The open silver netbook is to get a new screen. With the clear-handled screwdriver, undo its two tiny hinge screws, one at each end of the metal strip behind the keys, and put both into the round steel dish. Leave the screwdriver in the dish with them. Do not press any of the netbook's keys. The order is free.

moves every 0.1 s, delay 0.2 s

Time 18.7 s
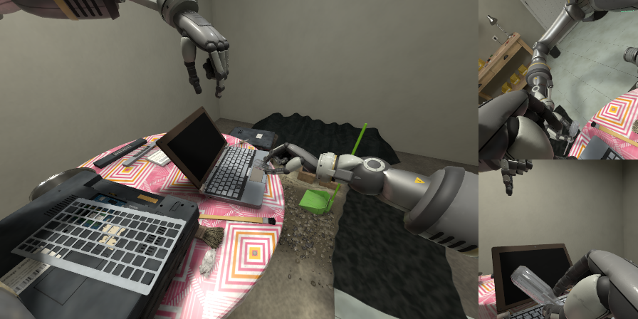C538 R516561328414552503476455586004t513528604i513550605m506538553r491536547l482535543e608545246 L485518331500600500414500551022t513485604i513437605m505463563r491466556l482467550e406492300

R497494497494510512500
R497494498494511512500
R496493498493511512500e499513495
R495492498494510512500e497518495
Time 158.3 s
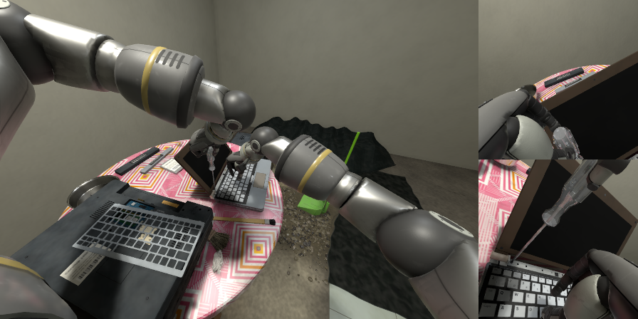C538 R496594353500600500429500570007t513525605i513553606m506537562r492534555l482533550e563555279 L477565347504595532597504476007t513476604i513449605m505462552r491464547l482465543e426500315

hold
hold
hold
hold
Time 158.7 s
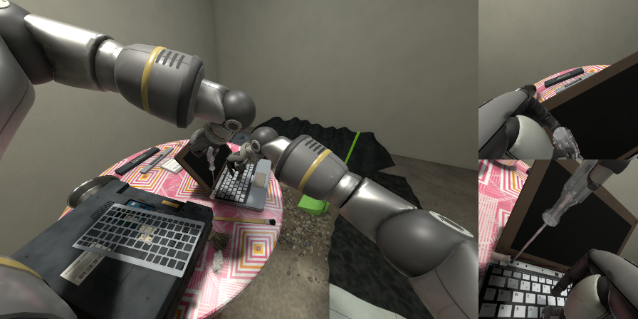C538 R496594353500600500429500570007t513525605i513553606m506537562r492534555l482533550e563555279 L477565347504595532597504476007t513476604i513449605m505462552r491464547l482465543e426500315

L499503500
L499503500500506500500
L499502500500514499500
L499502500500517499500
L499502501500518500500
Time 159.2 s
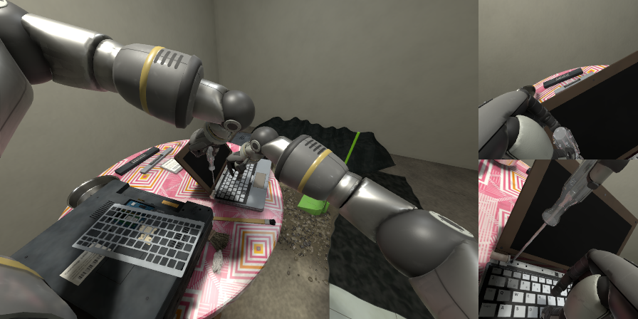C538 R496594353500600500429500570007t513525605i513553606m506537562r492534555l482533550e563555278 L477565347506595532595504469007t513476604i513449605m505462552r491464547l482465543e423500314

L499502500500518500500
L499502500500518499500
L499502501499518499500
L499502501499518499500
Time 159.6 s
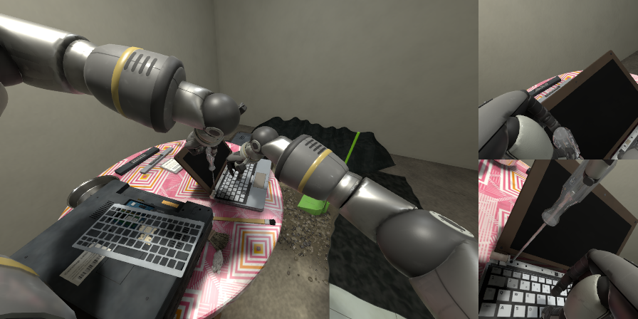C538 R496594353500600500429500570007t513525605i513553606m506537562r492534555l482533550e563555278 L477565347515594529583505444007t513476604i513449605m505462552r491464547l482465543e415500310

L499502500500518499500
L499502500500518499500
L500502501500519499500t505482494
L500502501500519499500
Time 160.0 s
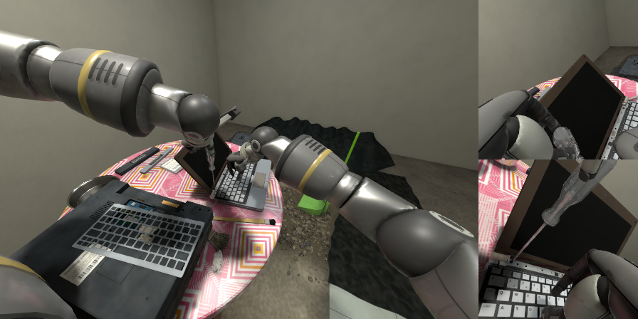C538 R496594353500600500429500570007t513525605i513553606m506537562r492534555l482533550e563555278 L477565348522595524564504423007t514476604i513449605m505462552r491464547l482465543e406503306

L500502500500518499500
L500501500500518500500
L500501500499519500500
L500502501499519499500
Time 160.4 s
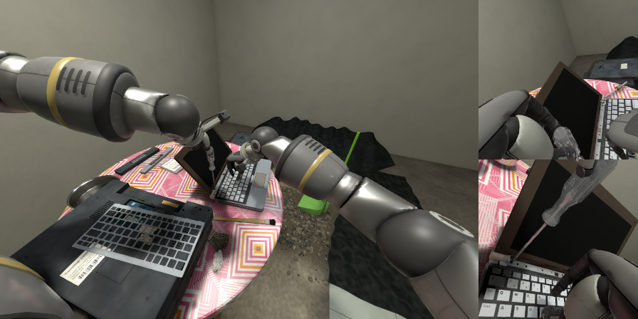C538 R496594353500600500429500570007t513525605i513553606m506537562r492534555l482533550e563555278 L477565348528594517539504408007t514475604i513449605m505462552r491464547l482465543e397507300

L500501501500518499500t500483495
L500501500500518499500
L500501501500519499500
L500501501500519500500t499483494
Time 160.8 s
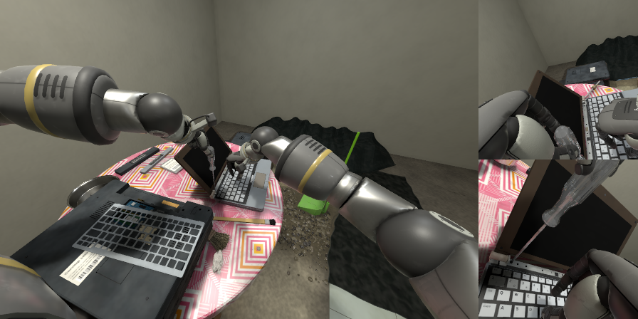C538 R496594353500600500429500570007t513525605i513553606m506537562r492534555l482533550e563555278 L477565348532595508512504401007t518475604i513449605m505462552r491464547l482465543e390512295

L501502501500518500500
L501502501499518500500
L500501501499519500500t498483494
L500501501500519500500
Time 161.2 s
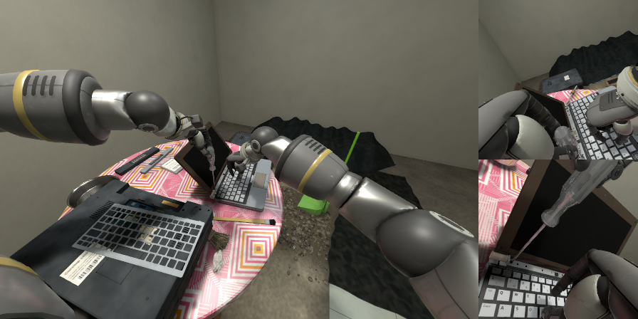C538 R496594353500600500429500570007t513525605i513553606m506537562r492534555l482533550e563555278 L477565348533595499483504401007t517475604i513449605m505462552r491464547l482465543e387515292

L500501501500518499500
L500502500499518500500
L500502500500519500500
L501501501500519500500
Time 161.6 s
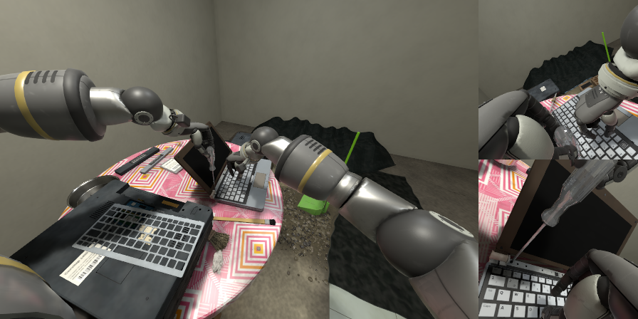C538 R496594353500600500429500570007t513525605i513553606m506537562r492534555l482533550e563555278 L477565348531594489456504410007t516475604i513449605m505462552r491464547l482465543e386516291

L501501501500518500500
L501502500500518500500t498483494i503517493
L501502500500519500500
L501501501499519500500
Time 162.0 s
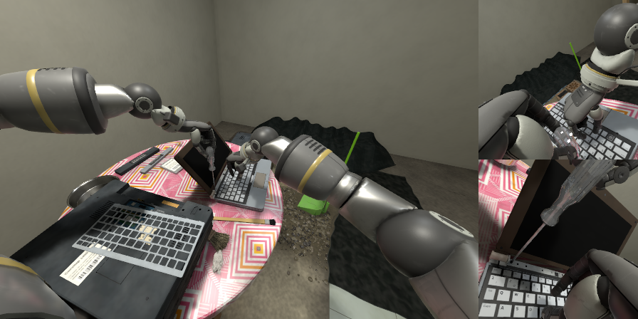C538 R496594353500600500429500570007t513525605i513553606m506537562r492534555l482533550e563555278 L477565348527594481433505426007t515475604i513449605m505462552r491464547l482465543e388516293

L501501500499513500500
hold
hold
hold
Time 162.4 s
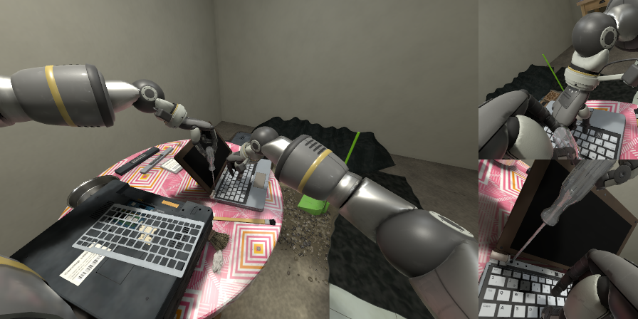C538 R496594353500600500429500570007t513525605i513553606m506537562r492534555l482533550e563555278 L477565348523594475418505442007t514475604i513449605m505462552r491464547l482465543e390515295

hold
L500501501500500501500
hold
L500501500501506501500
L501501500501514501500
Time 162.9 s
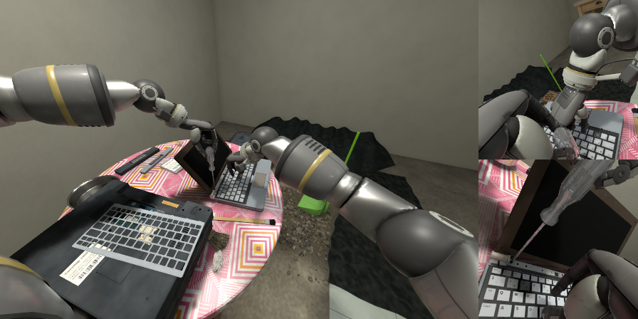C538 R496594353500600500429500570007t513525605i513553606m506537562r492534555l482533550e563555278 L477565348522594475418504442007t513475604i513449605m505462552r491464547l482465543e390515296

L501501501500519500500
L501501501499519500500
L501501500500519500500
L501501500500519500500
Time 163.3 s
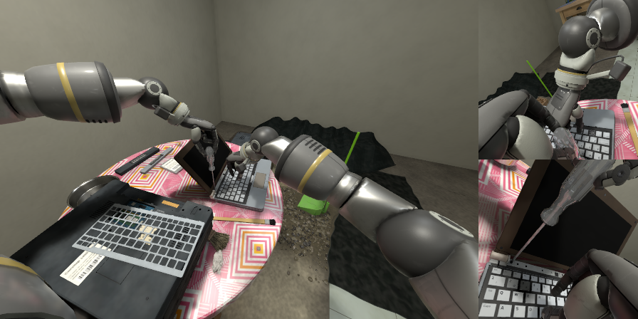C538 R496594353500600500429500570007t513525605i513553606m506537562r492534555l482533550e563555278 L477565348516595472408504461007t513475604i513449605m505462552r491464547l482465543e395514300

L501501500500519500500
L501501500500519500500
L501501500500519500500
L501501500500519501500
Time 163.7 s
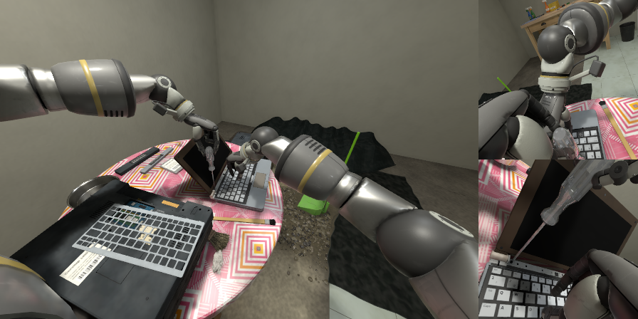C538 R496594353500600500429500570007t513525605i513553606m506537562r492534555l482533550e563555278 L478565348507595468401504489007t513475604i513449605m505462552r491464547l482465543e401514305

L502501500500519501500
L501501499500519500500
L501500499500519500500
L501501500500519500500
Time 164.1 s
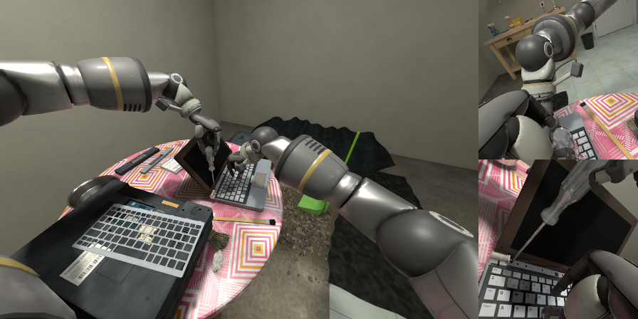C538 R496594353500600500429500570007t513525605i513553606m506537562r492534555l482533550e563555278 L478565348498595468402504518007t513475604i513449605m505462552r491464547l482465543e409514311

L501501500500519500500
L501501500500519501500
L501500500500518501500
L501500499500518500500
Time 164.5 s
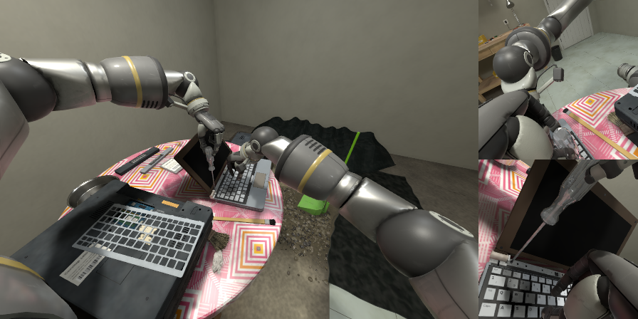C538 R496594353500600500429500570007t513525605i513553606m506537562r492534555l482533550e563555278 L478565348489595470411504546007t513475604i513449605m505462552r491464547l482465543e417514315

L500501499500519500500
L501501499500519501500
L501501499500519501500
L500501499500519500500
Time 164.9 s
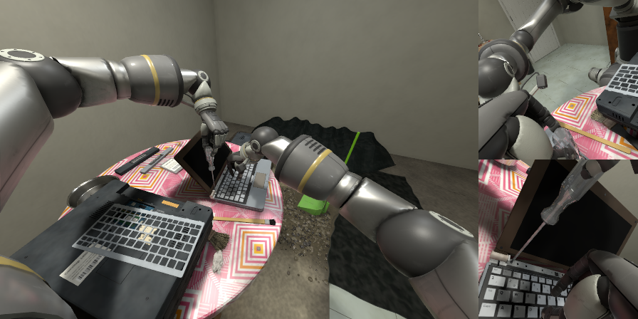C538 R496594353500600500429500570007t513525605i513553606m506537562r492534555l482533550e563555278 L478565348480595474428504569007t513476604i513449605m505462552r491464547l482465543e425514318

L500501499500519500500
L501501500500518500500
L501501500500518500500
L500501499500518500500
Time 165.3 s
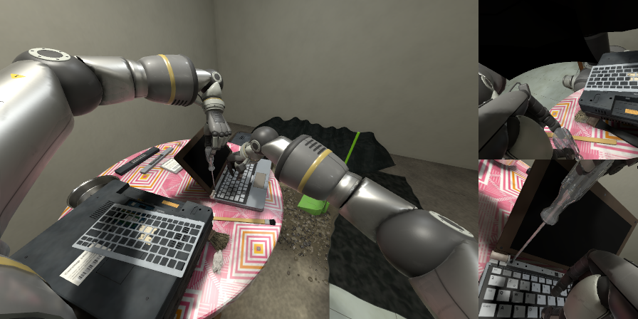C538 R496594353500600500429500570007t513525605i513553606m506537562r492534555l482533550e563555278 L478565347473595481451504587007t513476604i513449605m505462552r491464547l482465543e432513320

L500501499500513500500
hold
hold
hold
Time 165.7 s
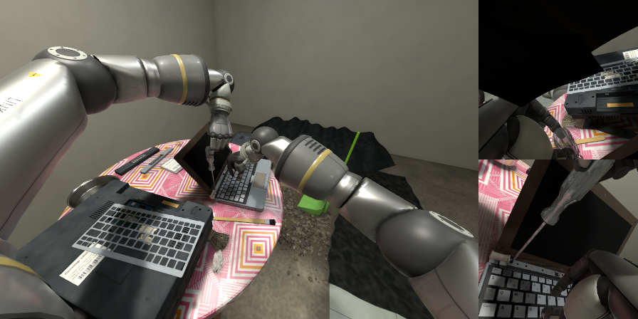C538 R496594353500600500429500570007t513525605i513553606m506537562r492534555l482533550e563555278 L478565347470595487471504596007t513476604i513449605m505462552r491464547l482465543e435513321

L501502500
L500503500500499501500
L500503500500493501500
L500503501500485500500
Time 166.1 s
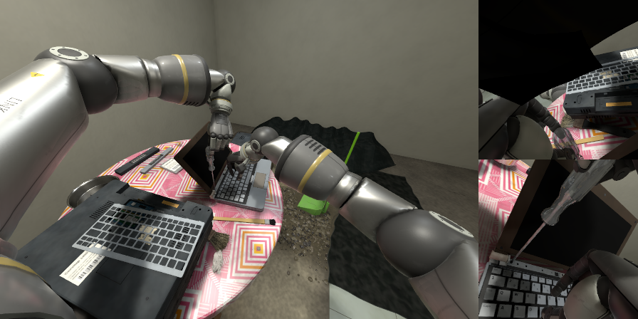C538 R496594353500600500429500570007t513525605i513553606m506537562r492534555l482533550e563555278 L478565347470594487471504596007t513476604i513449605m505462552r491464547l482465543e436513321

L499503502500481500500
L499504502500480500500
L499504501500480500500
L498503501500481500500
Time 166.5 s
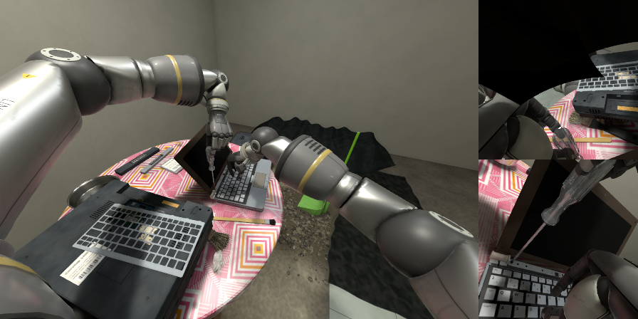C538 R496594354500600500429500570007t513525605i513553606m506537562r492534555l482533550e563555279 L478565348474594480449504586007t512476604i513449605m505462552r491464547l482465543e431514320

L499503501500481500500
L499504501500480500500t504482494i503516494
L498504501500480500500
L498503501499480500500
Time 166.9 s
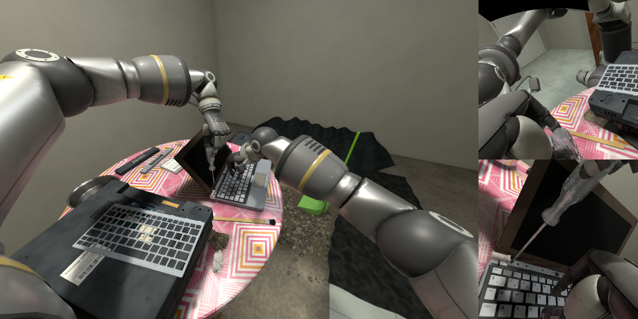C538 R496595353500600500429500570007t513525605i513553606m506537562r492534555l482533550e563555279 L478565348480594474427503568007t511475604i513449605m505462552r491464547l482465543e424514318

L499503501499480500500
L499503501500480500500
L498503500500480500500
L498503500500480500500
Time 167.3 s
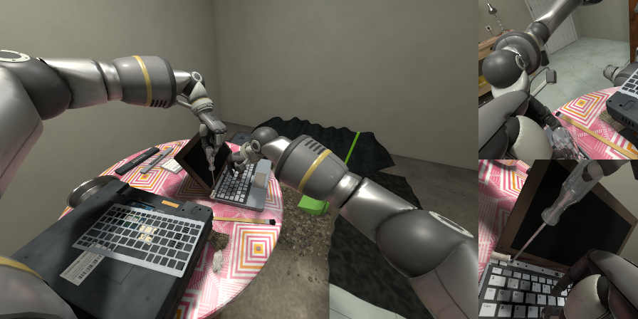C538 R496594353500600500429500570007t513525605i513553606m506537562r492534555l482533550e563555278 L478565348488594469410503544007t510475604i514449605m505462552r491464547l482465543e416514315

L499503501500480500500t507483495
L499503501500479499500
L498503500500479499500
L498503500500480500500
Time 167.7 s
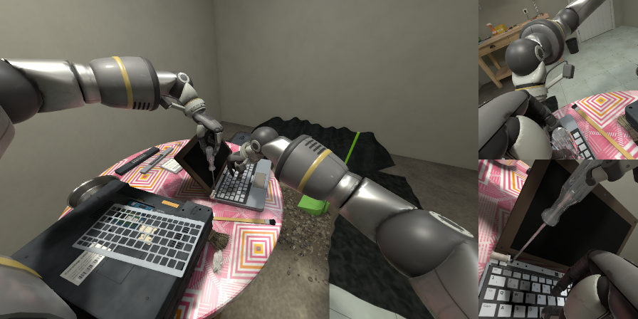C538 R496594353500600500429500570007t513525605i513553606m506537562r492534555l482533550e563555278 L478565348498595468401503516007t510475604i515449605m505462552r491464547l482465543e408514310

L499503500499480500500t508483494
L499503500499480500500
L498503500500480500500t509483494
L499503500500480500500
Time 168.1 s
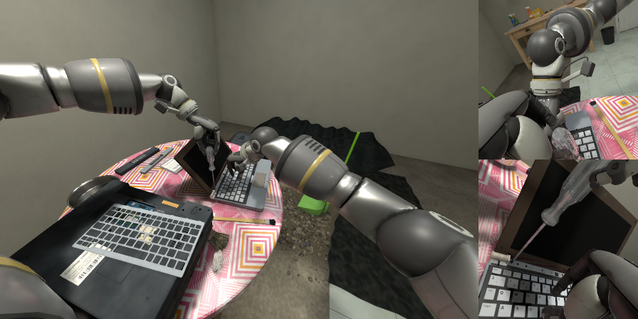C538 R496594353500600500429500570007t513525605i513553606m506537562r492534555l482533550e563555278 L478565348507595468401503488007t510475603i515449605m505462552r491464547l482465543e400514305

L499503500500480500500
L499503500500480499500t510483495
L498504500500480499500
L499504499499480500500
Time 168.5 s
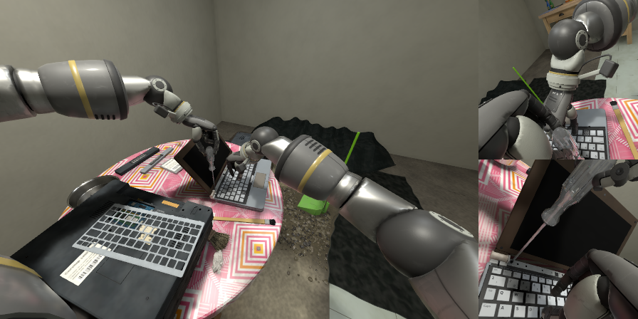C538 R496594353500600500429500570007t513525605i513553606m506537562r492534555l482533550e563555279 L478565348516595472408504460007t510475603i515449605m505462552r491464547l482465543e394514299

L500504499499486500500
Lt510482494
hold
hold
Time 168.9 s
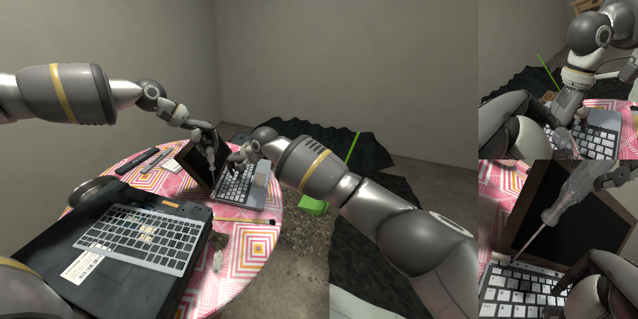C538 R496594354500600500429500570007t513525605i513553606m506537562r492534555l482533550e563555279 L478565348521595475417504444007t511475604i515449605m505462552r491464547l482465543e391514296

hold
hold
hold
hold
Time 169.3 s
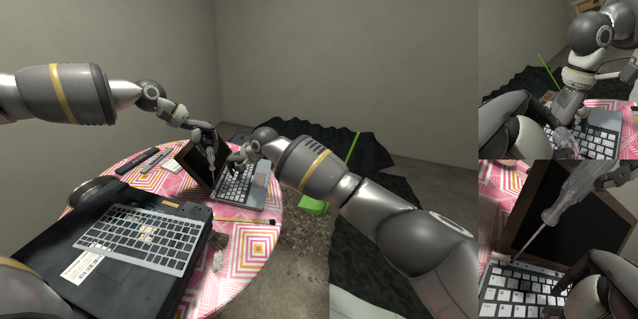C538 R496594353500600500429500570007t513525605i513553606m506537562r492534555l482533550e563555279 L478565348521595475417504444007t512475604i515449605m505462552r491464547l482465543e391514296

hold
hold
L499503500
L499504500499498499500
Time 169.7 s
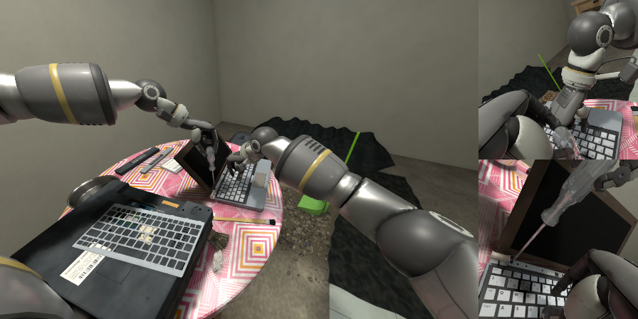C538 R496594353500600500429500570007t513525605i513553606m506537562r492534555l482533550e563555279 L478565348521595475417504444007t512475604i515449605m505462552r491464547l482465543e391514296

L499504500499492499500
L499504499500485500500
L499504499500481500500
L499504499499480500500
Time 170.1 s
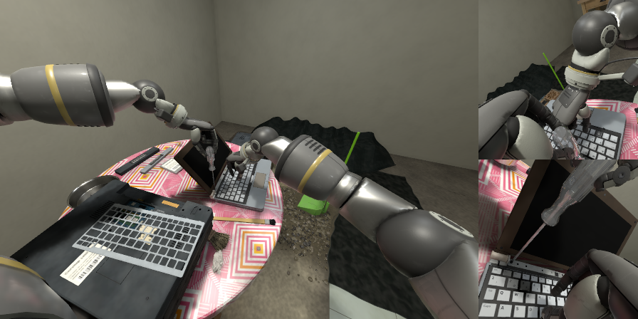C538 R496594354500600500429500570007t513525605i513553606m506537562r492534555l482533550e563555278 L477565348524595478424504435007t512475604i515449605m505462552r491464547l482465543e389514294

L499504499499480500500
L499504499499480500500
L499504499499481500500
L500504499500481500500
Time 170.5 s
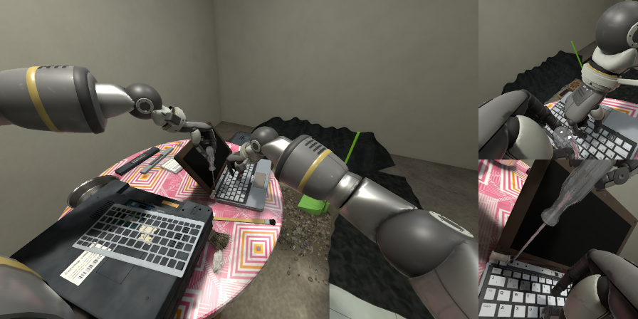C538 R496594354500600500429500570007t513525605i513553606m506537562r492534555l482533550e563555279 L477565348529595485445504416007t512475604i515449605m505462552r491464547l482465543e387513291

L500504498500480500500
L499504498499480500500
L499504499499480500500
L500504499499480500500
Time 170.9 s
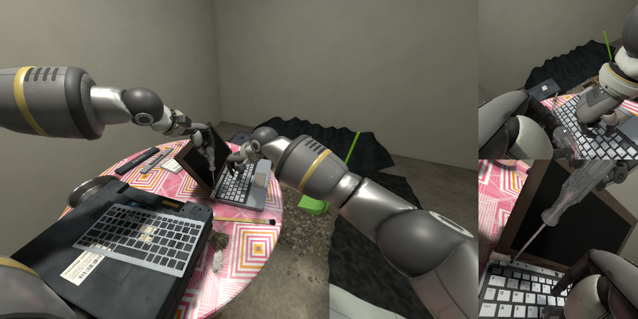C538 R496594354500600500429500570007t513525605i513553606m506537562r492534555l482533550e563555279 L477565348532595494471504404007t512475604i515449605m505462552r491464547l482465543e387512291

L500504499500480499500
L500504499500480499500
L500504499499480500500
L500504499499480500500
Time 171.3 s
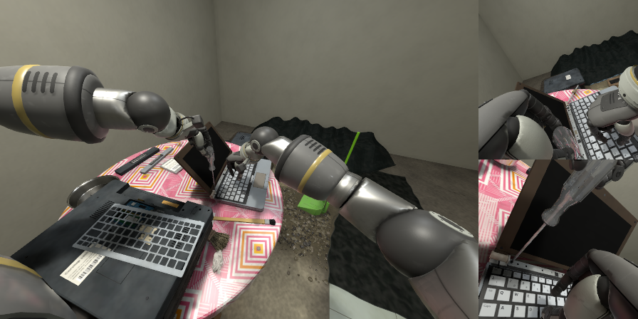C538 R496594354500600500429500570007t513525605i513553606m506537562r492534555l482533550e563555279 L477565348533594504499504400007t513475604i515449605m505462552r491464547l482465543e390510294

L500504498499480500500t509483494
L500504498500480500500
L500504499500480500500
L500504499499480500500
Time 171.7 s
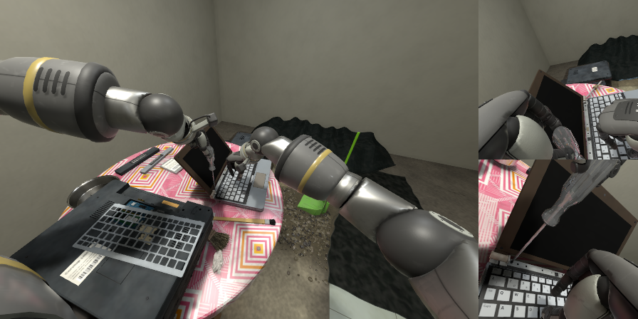C538 R496594354500600500429500570007t513525605i513553606m506537562r492534555l482533550e563555279 L477565348530595513528504404007t513475604i515449605m505462552r491464547l482465543e396504298

L501504498499480500500
L501504498499480500500
L500504499500480500500
L500504499500480500500
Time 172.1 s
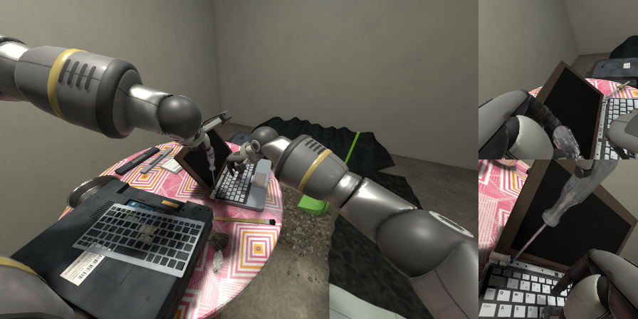C538 R496594354500600500429500570007t513525605i513553606m506537562r492534555l482533550e563555279 L477565348525595521554504416007t513475604i515449605m505462552r491464547l482465543e405499303

L501504499499480500500
L501505499499480499500
L500505499499480499500
L500504499499480500500
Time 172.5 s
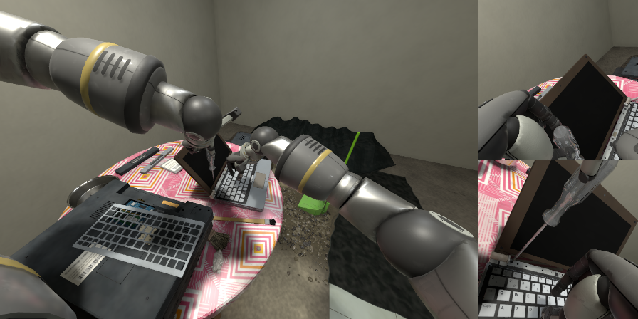C538 R496594354500600500429500570007t513525605i513553606m506537562r492534555l482533550e563555279 L477566348519594527575504435007t514475604i515449605m505462552r491464547l482465543e415495308

L501504499499480500500
L501505499499480500500
L500504499500480500500
L501504500500481500500
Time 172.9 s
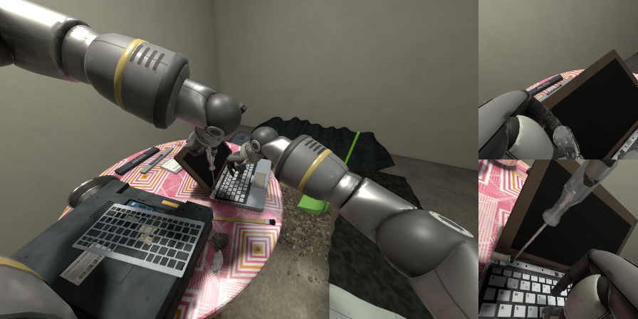C538 R496594354500600500429500570007t513525605i513553606m506537562r492534555l482533550e563555279 L477566347510594531591504459007t514475604i515449605m505462552r491464547l482465543e424494311

L501504500499487500500
hold
L499504500
hold
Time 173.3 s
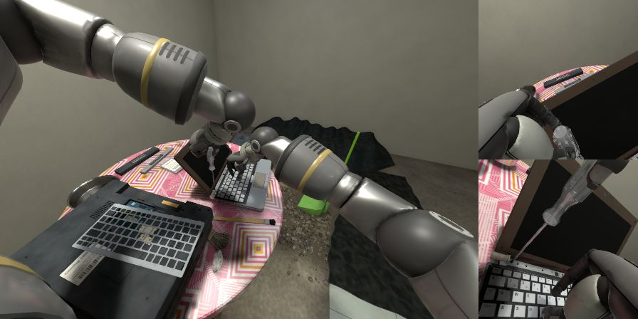C538 R496594353500600500429500570007t513525605i513553606m506537562r492534555l482533550e563555278 L477565347504594532597504475007t514475604i515449605m505462552r491464547l482465543e429493313

Le492519506
Le488530509
hold
hold
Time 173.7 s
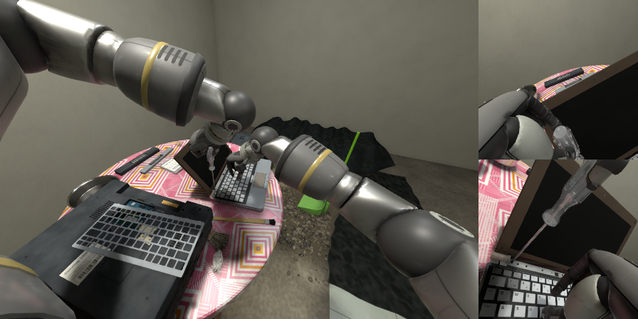C538 R496594353500600500429500570007t513525605i513553606m506537562r492534555l482533550e563555278 L477565347504595532597504476007t514475604i515449605m505462552r491464547l482465543e426499314

hold
hold
hold
hold
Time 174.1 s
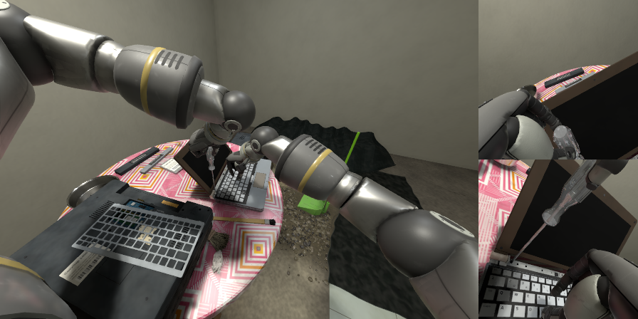C538 R496594353500600500429500570007t513525605i513553606m506537562r492534555l482533550e563555278 L477565347504594533597504476007t514475604i515449605m505462552r491464547l482465543e426500315

L500503500
L500503500499502499500
L499502500500509499500
L499502500500515499500
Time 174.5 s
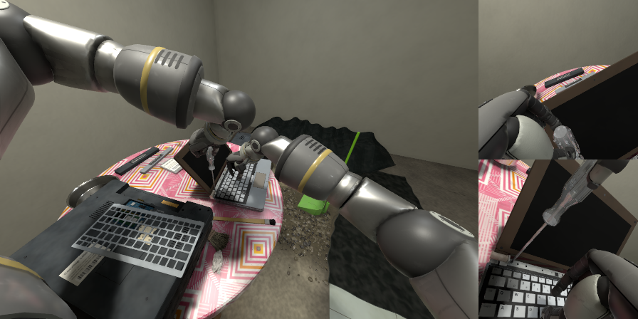C538 R496594353500600500429500570007t513525605i513553606m506537562r492534555l482533550e563555278 L477565347505595532596504474007t514475604i515449605m505462552r491464547l482465543e425500314

L499502501500518500500
L499502501500518500500
L499503500499518499500
L499503500499518499500
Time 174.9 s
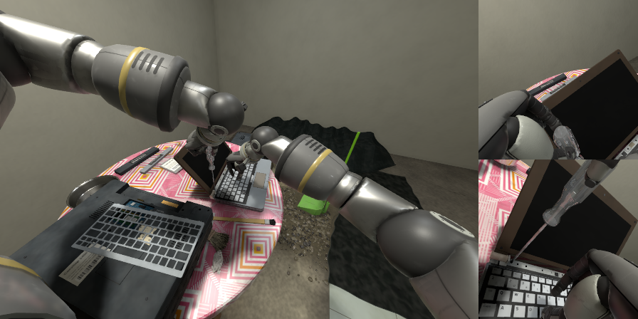C538 R496594353500600500429500570007t513525605i513553606m506537562r492534555l482533550e563555278 L477565347513594530586504450007t514475604i515449605m505462552r491464547l482465543e418500312

L499502501500518500500
L499502501500518500500
L499503500499518499500
L499502500499518499500
